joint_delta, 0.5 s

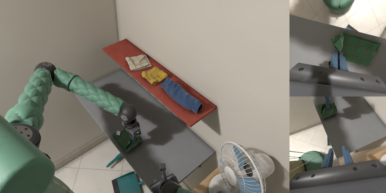R joints 104 42 -130 140 39 -34 -140, 506 -21 174, 22 57 -79, 97 -17 15, 29. L joints 62 67 -84 129 72 -74 66, 551 273 91, 0 -15 -99, -6 99 -15, 3. Torso joints 748. Base. Camera 208 -330 1164, 39 57 -72, 82 -57 0

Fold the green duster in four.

R500500500500499499500500 L498548500495544566443497 B500500500
